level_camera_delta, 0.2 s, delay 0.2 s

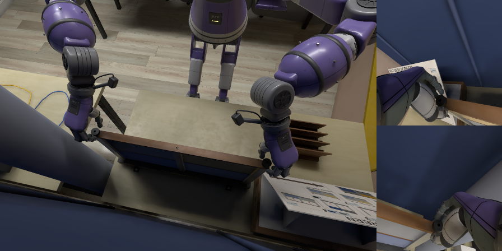R -311 589 259, -1 100 1, -43 0 -90, 28, tips 15 25 124, 24 68 125, 6 69 125, -10 40 64. L 199 590 153, -1 100 0, -47 -1 88, 28, tips 15 -25 124, 24 -69 126, 6 -68 125, -10 -42 62. Base. Camera 1657, -4 91 42, 100 4 0

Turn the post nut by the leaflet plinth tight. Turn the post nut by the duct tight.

R498499499499425499501t500500500i500500500m500499500r500500502 L499499499500413499501t500500500i500500500m500501500r500501504 B500500500
